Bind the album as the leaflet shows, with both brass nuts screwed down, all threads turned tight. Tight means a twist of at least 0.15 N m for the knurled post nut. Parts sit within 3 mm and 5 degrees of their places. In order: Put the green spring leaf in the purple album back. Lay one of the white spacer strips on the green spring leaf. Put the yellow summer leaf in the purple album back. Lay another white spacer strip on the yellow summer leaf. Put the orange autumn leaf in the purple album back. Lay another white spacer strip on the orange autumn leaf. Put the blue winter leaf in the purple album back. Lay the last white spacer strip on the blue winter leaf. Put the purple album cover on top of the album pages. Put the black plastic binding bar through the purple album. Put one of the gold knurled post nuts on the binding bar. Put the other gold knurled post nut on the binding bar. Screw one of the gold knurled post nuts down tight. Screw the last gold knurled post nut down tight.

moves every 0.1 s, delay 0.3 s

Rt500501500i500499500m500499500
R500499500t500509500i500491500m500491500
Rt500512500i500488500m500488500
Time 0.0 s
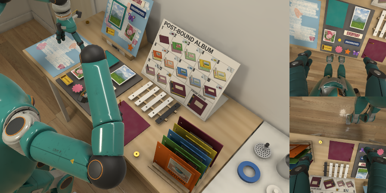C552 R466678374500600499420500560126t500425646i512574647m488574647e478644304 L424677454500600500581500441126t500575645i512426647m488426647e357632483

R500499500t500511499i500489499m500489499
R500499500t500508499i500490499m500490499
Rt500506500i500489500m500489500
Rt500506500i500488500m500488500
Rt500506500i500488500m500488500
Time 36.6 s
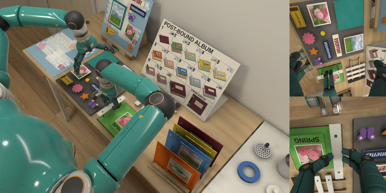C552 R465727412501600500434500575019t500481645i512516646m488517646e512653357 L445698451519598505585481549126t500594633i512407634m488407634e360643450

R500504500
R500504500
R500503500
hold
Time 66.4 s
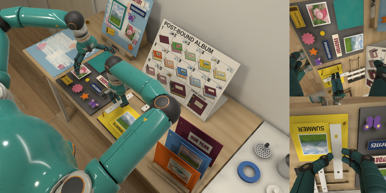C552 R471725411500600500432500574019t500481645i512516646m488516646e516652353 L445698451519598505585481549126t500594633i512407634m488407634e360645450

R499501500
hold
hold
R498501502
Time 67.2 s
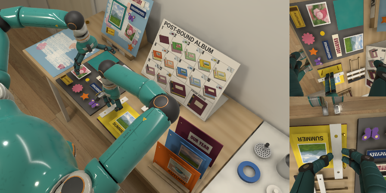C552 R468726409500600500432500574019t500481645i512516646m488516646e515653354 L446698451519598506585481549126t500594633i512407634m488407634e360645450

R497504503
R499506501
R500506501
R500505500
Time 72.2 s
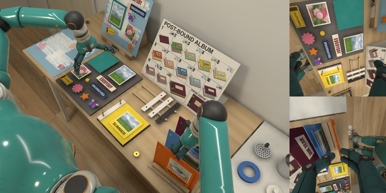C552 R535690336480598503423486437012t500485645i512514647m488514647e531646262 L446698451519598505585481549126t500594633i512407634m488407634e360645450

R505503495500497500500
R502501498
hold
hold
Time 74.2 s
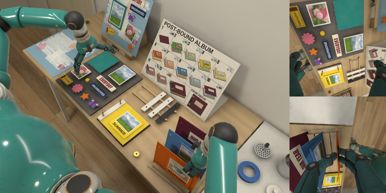C552 R541702327479598501435487425000t500491646i512507648m488507647e528647257 L446698451519598505585481549126t500594633i512407634m488407634e360645450

R493476511t500529480i500476486
R485477518t500528481m500478487
R473480527m500477487e509496521
R464484533t500528482
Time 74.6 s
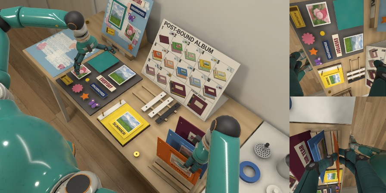C552 R540693330479598501435487425000t500493644i512506646m488506646e529646259 L446698451519598506585481549126t500594633i512407634m488407634e360645450

R458487538
R455490540500501501500 L500500499
R458490539499501502500e510496543 L503499495500501499500
R463492535498502504500e506493540 L506497490500503498500
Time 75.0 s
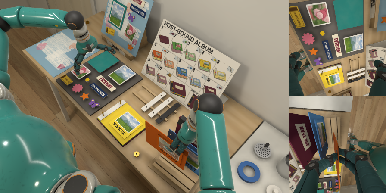C552 R526686344480598501435487425000t500493644i512506646m488506646e534645271 L446698451519598506585481549126t500594633i512407634m488407634e360644450

R473495529497505508500e504498534 L512494481501505497500
R484499523495509512500e503503527 L517492473502506495500
R494502517494511516500 L521490466503508494500
R500504514493512518500 L524488461503509493500
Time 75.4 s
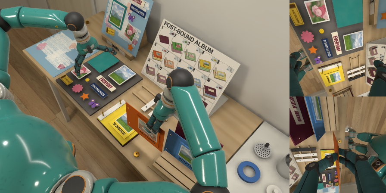C552 R510682360474596499433481429000t500493644i512506646m488506646e537643289 L448697446522597505587478545126t500594633i512407634m488407634e362644450

R502506512492513519500 L526487459503509492500
R503506511491513519500 L525488460503509493500e524490498
R502506511491513519500 L525488460503510493500
R502506511492513519500 L525488459503510493500
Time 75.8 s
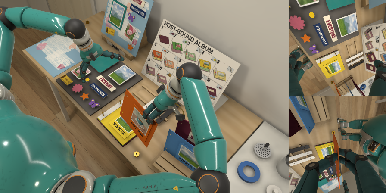C552 R508684367449586496429455445000t500493644i512506646m488506646e539647296 L459692430533594507589467532126t500594633i512407634m488407634e370642451

R502506511492513519500 L525489459502510492500
R502506510491513519500 L524489461502509492500
R501506510491513519500 L524491465503508493500
R501506511492513519500 L523496469502508494500e528494491
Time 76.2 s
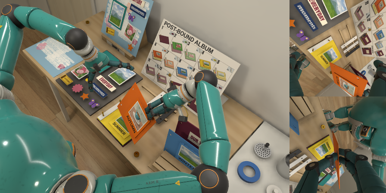C552 R508686372426567498437430466000t500493644i512506646m488506646e540654299 L471686412544590505588456517126t500594633i512407634m488407634e383638449

R502506510493512517500 L521505478501506496500
R501505507494510514500e502521497 L518512487501503497500
R500503506495507510500e501518497 L515516494
R500502503497504507500e501513500 L512517499
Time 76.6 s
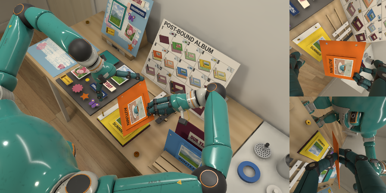C552 R508688376411545507455412487000t500493644i512506646m488506646e541661300 L481685399551586503586449506126t500594633i512407634m488407634e395636446

L508514501500501500500
R500500500500501501500 L505509500
hold
R500500500
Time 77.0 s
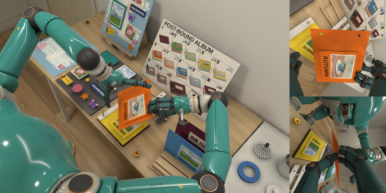C552 R508689378407535512464407495000t500493644i512506646m488506646e542667300 L487692397553585503585447504126t500594633i512407634m488407634e400640445

hold
hold
L504502502500499500500
L507505504501498500500
L509510504501497500500
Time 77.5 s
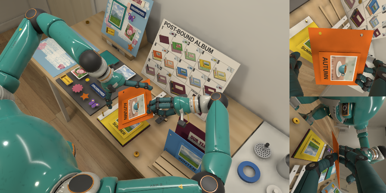C552 R508689378407535512464407495000t500493644i512506646m488506646e542667300 L487693397553585503585447504126t500594633i512407634m488407634e401641445

L510512504501498500500
L508510502
L505508501
hold
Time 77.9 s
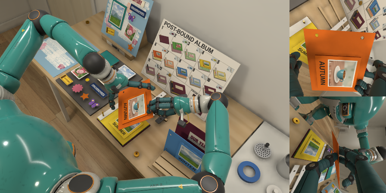C552 R508689378407535512464407495000t500493644i512506646m488506646e542667300 L491696399552585505585447506126t500594633i512407634m488407634e404643445

hold
L500500500t500496503i500504503m500503502
Lt500488509i500512509m500511508
Li500511508
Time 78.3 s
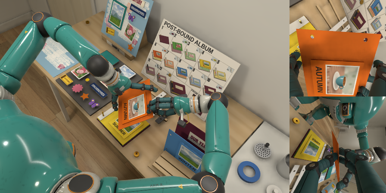C552 R508689378407535512464407494000t500493644i512506646m488506646e542667300 L492698399552585506585447506126t500594633i512407634m488407634e405644445

Lt500489507i500507505m500512508
Lt500496502i500506502m500505502
Lt500486506i500513505m500512505
Lt500475509i500521508m500520507
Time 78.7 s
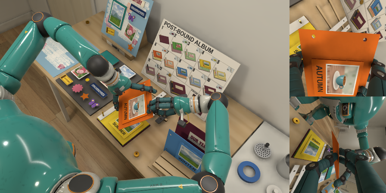C552 R508689378407535512464407495000t500493644i512506646m488506646e542667300 L492698399553585506585447506126t500586639i512414640m488413640e405644445

Lt500471510i500522508m500522508
Li500522508
hold
hold
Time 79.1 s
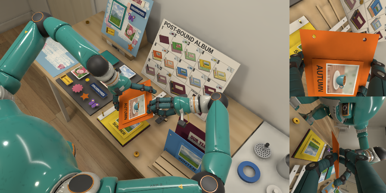C552 R508689378407535512464407495000t500493644i512506646m488506646e542667300 L492698399553585506585447506126t500584640i512416640m488416640e405644445

Rt500515492i500487494m500488494
Rt500501500i500499500m500499500
Rt500499500i500501500m500501500
Rt500498500i500502500m500503500
Rt500497499i500503499m500503499
Rt500494500i500506499m500506500
Rt500493501i500506500
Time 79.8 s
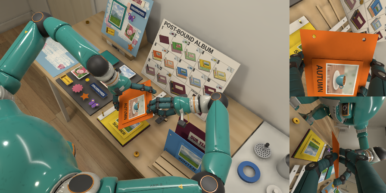C552 R508689378407535512464407495000t500491645i512508647m488508646e542667300 L492698399553585506585447506126t500584640i512416640m488416640e405644445

Rm500504501
Rt500498501m500502501
Rm500502500
R502499500m500501500
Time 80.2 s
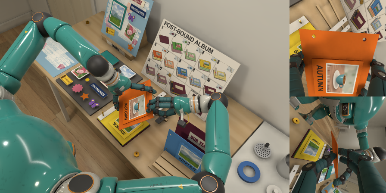C552 R508689378407535512464407494011t500485645i512513646m488513646e542667300 L492698399553585506585447506126t500584640i512416640m488416640e405644445

R505498500
R509496499500500499500e500504502 L499501500500499501500
R514495499499501498500e500507503 L498503500499497502500
R517495501497503496500t500492500i500508500m500508500e500502504 L496505501498495504500
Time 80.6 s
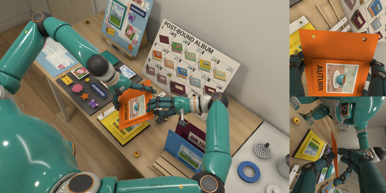C552 R509688378407535512464407495014t500484646i512515646m488515646e542667300 L492698399553585506585447506126t500584640i512416640m488416640e405644445

R515495505496504493500 L492509502497492506500
R511495508494506489500i500507500m500507500 L490512502496490508500
R507497511493509486500 L488515502495488510500
R505499512492510485500 L487516503495487511500
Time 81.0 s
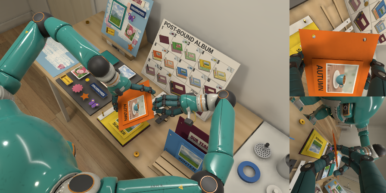C552 R516687379410541514458409499024t500478646i512520646m488520646e541667301 L490701400547588507587452514126t500584640i512416640m488416640e406644444

R504499513491510484500 L487516503495486511500
R504499514491510483500 L487517503495486511500
R503499514491511483500 L487517504495486511500
R503500513491511484500e496480507 L487516504495487511500
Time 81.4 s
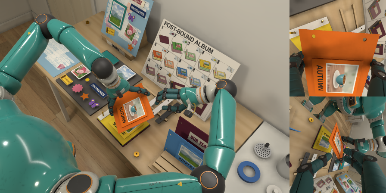C552 R519686384424562519441421517030t500476646i512523647m488523647e541661303 L484708401531595508588468534126t500584640i512416640m488416640e409646444

R503500513491510484500 L487516503495487511500
R503502514491510484500 L487517503495487510500
R503506514491510484500 L488518503495488510500i500523509
R503508514492510484500 L490517503496490509500
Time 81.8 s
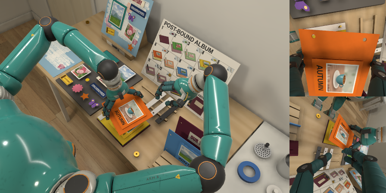C552 R521686390445581519428442538030t500476646i512523647m488523647e539652307 L478715402514599505583486554126t500584640i512416640m488416640e411648443

R503512514491510484500 L493517503497492506500
R503514514491510483500 L496517501498495504500
R503515514491510483500 L498516500
R503515513492510485500e490492523 L499513500500499500500
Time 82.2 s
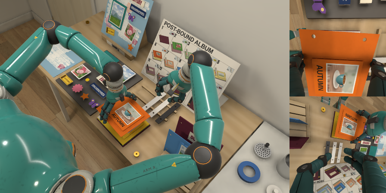C552 R523690396469594513424467556030t500476646i512523647m488523647e537648315 L473723404501600500574500567126t500584640i512416640m488416640e412653444

R503513512493509487500e489491521 L500508500
R502510510495506489500e491495518 L500504500e500498500
R501506506496504492500
R501503503498503496500
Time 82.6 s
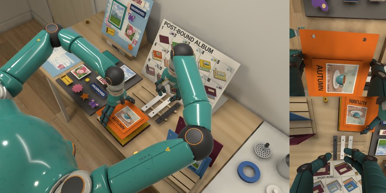C552 R525697401492600503428492569030t500476646i512523647m488523647e532644325 L473729404499600499572502569126t500584640i512416640m488416640e412657444

hold
hold
L500500500
hold
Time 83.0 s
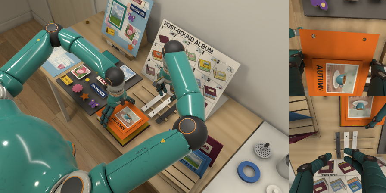C552 R526699403500600500431500572030t500476646i512523647m488523647e530644329 L473729404499600499572501569126t500584640i512416640m488416640e412656444

hold
L500501500501501500500
L500503500
L501504500
L501504500
L500503500
hold
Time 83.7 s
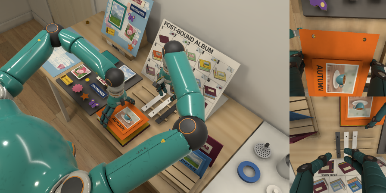C552 R526699403500600500431500572030t500476646i512523647m488523647e530644329 L473730404499600500573501568126t500584640i512416640m488416640e413656444

hold
hold
L500501500
L500502500
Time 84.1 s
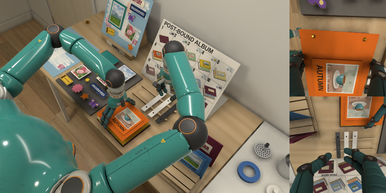C552 R526699403500600500431500572030t500476646i512523647m488523647e530644329 L473731404499600500573501568126t500584640i512416640m488416640e413657444

L500505500
L500508500
L500510500
L500510500
L500508500
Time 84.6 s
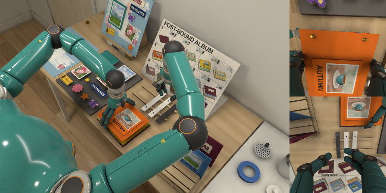C552 R526699403500600500431500572030t500476646i512523647m488523647e530644329 L473734404499600500573501568126t500584640i512416640m488416640e413658444

L500505500
L500503500
hold
hold
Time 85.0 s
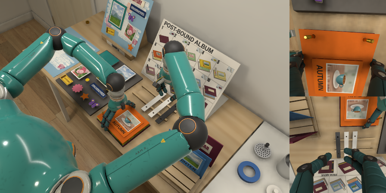C552 R526699403500600500431500572030t500476646i512523647m488523647e530644329 L473737404499600500573501568126t500584640i512416640m488416640e414660444

hold
Lt500487505i500512505m500510504
Lt500499500i500500501m500500501
Lt500501499i500498499m500498499
Lt500502499i500498498m500497498
Lt500503498i500498497m500498497
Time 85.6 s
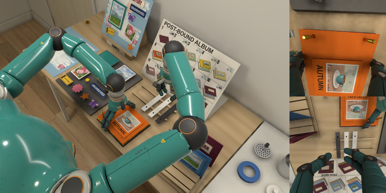C552 R526699403500600500431500572030t500476646i512523647m488523647e530644329 L473737404499600500573501568126t500585639i512416640m488415640e414660444

Li500498498m500498498
Lt500502499m500499500
Lt500502499m500499500
L500498500
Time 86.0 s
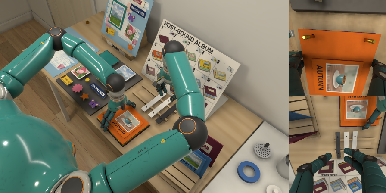C552 R526699403500600500431500572030t500476646i512523647m488523647e530644329 L473737404499600500573501568126t500588637i512413638m488412638e414660444

L500495500
R499502502 L500489500
R497505505 L499482500
R493510511 L497474503
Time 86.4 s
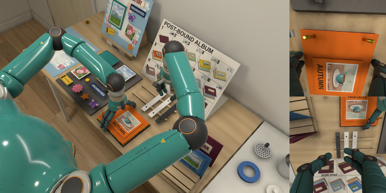C552 R526699403500600500431500572030t500476646i512523647m488523647e530644329 L473736404499600500573501568126t500590636i512411637m488411637e414660444

R489516519 L493468508
R485522525 L489465514t500504497i500496497m500496497
R483525530 L484463520
R483527530 L480464526501502499500
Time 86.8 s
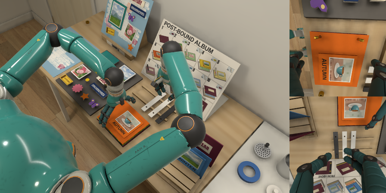C552 R523703408500600500431500572030t500476646i512523647m488523647e529646334 L471726405499600500573501568126t500590636i512411637m488411637e410654445

R484527527e483513526 L478470532501504498500i500498499e461482508
R487527521 L477475538502505496500t500501499e456489509
R492526514 L477481542502507495500e451495509
R496525507 L477484546503508494500
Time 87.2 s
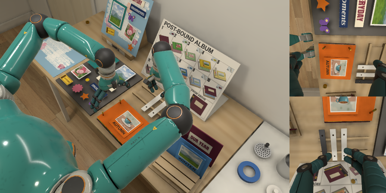C552 R517713419500600500431500572030t500476646i512523647m488523647e524652344 L464712415501600501574499567126t500593633i512408634m488407635e400648448

R498520503 L477484547503508493500
R500517500 L478487544503508494500
R500511500 L480488539503507495500
R500506500 L485491530502506496500
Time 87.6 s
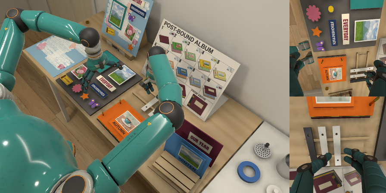C552 R513726424500600500431500572030t500476646i512523647m488523647e519659351 L453702436511599504581489557126t500594633i512407634m488407634e374645452

L490494520501504497500
L495496511
L499498504
L500500501
